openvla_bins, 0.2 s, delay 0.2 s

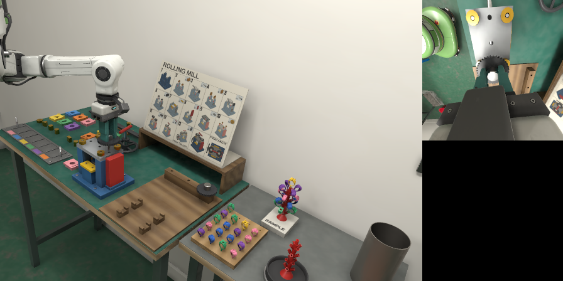R -344 -17 1111, -12 88 46, 51 -34 79, 26. Base. Camera 741, 12 -88 -46

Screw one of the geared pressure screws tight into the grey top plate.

128 129 129 128 128 128 1 128 128 128
